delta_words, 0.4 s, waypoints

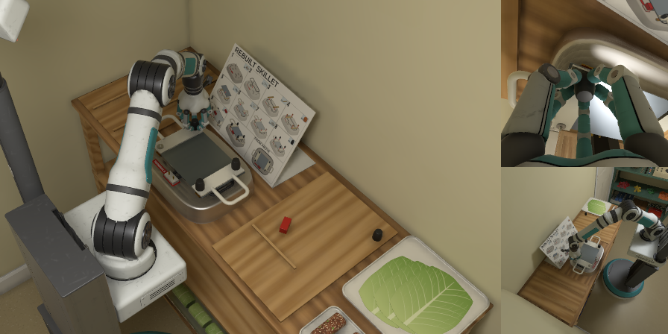R -132 1435 1446, 0 100 0, 14 0 -99, 25, tips 0 -20 146, 19 -6 146, 12 17 146, -13 16 147, -19 -7 147. Base. Camera 1556, 3 75 66, 100 -4 0

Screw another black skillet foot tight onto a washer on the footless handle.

R near 1 cw 8 open 4t500497499i503499499m502502499r498502499l498499499 B500500500
